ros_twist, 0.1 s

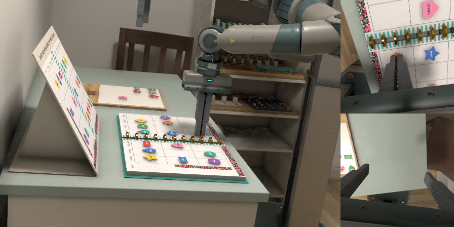R 624 -17 232, 0 0 -100, 0 -100 0, 128. L 327 647 30, 0 0 -100, 97 25 0, 3. Base. Camera 300 2033 478, 8 -96 -28, -99 -12 11

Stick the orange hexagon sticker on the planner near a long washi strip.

right_twist: {linear: {x: 0.003, y: 0.006, z: -0.002}, angular: {x: 0.00, y: 0.00, z: 0.00}}
right_gripper: {position: 0.128}
left_twist: {linear: {x: 0.032, y: -0.041, z: 0.087}, angular: {x: 0.00, y: 0.00, z: 0.00}}
left_gripper: {position: 0.007}
cmd_vel: {linear: {x: 0.000, y: 0.000}, angular: {z: 0.00}}
